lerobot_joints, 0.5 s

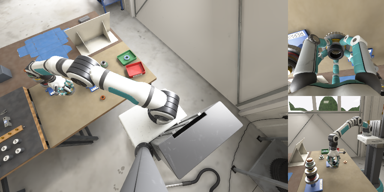R joints -40 65 50 0 65 14, 612 468 915, 0 0 -100, 90 44 0, 43, tips 0 -30 145, 28 -9 145, 17 24 145, -17 24 145, -29 -9 145. Torso joints 723. Base. Camera -7 160 1644, 32 -21 -92, -53 -85 0
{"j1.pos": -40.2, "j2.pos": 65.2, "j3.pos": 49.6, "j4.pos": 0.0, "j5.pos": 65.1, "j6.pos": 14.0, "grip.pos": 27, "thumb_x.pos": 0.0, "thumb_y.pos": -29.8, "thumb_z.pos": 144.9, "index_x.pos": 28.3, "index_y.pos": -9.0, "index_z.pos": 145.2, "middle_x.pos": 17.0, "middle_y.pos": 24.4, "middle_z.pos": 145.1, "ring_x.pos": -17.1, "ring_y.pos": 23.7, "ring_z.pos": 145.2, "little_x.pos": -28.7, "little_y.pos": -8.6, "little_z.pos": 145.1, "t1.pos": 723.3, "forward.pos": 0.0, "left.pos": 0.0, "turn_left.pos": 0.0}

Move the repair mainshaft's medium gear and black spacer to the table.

{"j1.pos": -40.2, "j2.pos": 71.8, "j3.pos": 47.6, "j4.pos": 0.0, "j5.pos": 60.3, "j6.pos": 14.0, "grip.pos": 18, "thumb_x.pos": 0.0, "thumb_y.pos": 5.3, "thumb_z.pos": 121.0, "index_x.pos": -15.8, "index_y.pos": 8.0, "index_z.pos": 107.2, "middle_x.pos": -8.0, "middle_y.pos": -16.6, "middle_z.pos": 106.2, "ring_x.pos": 9.9, "ring_y.pos": -14.2, "ring_z.pos": 107.2, "little_x.pos": 17.3, "little_y.pos": 1.4, "little_z.pos": 108.1, "t1.pos": 723.6, "forward.pos": 0.0, "left.pos": 0.1, "turn_left.pos": 0.0}
